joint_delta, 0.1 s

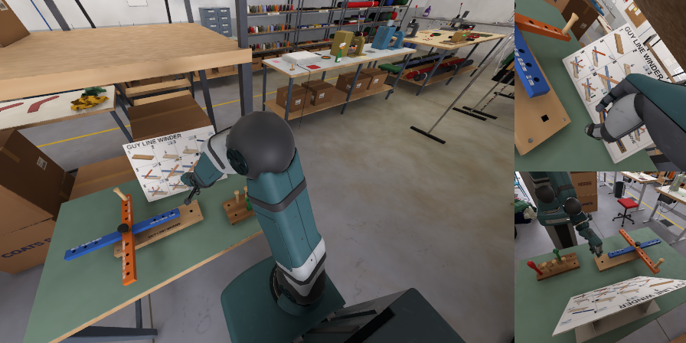R joints -20 18 125 -8 -7, 548 193 147, 16 -2 -99, 89 44 14, 16, tips 15 25 125, 15 68 125, 6 44 74. Torso joints 651. Base. Head -25 47. Camera 12 139 753, 62 -29 -73, -43 -90 0

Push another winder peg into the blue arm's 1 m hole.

R537458561494407501t500500500i500501500m500500500 B500500500 E501500
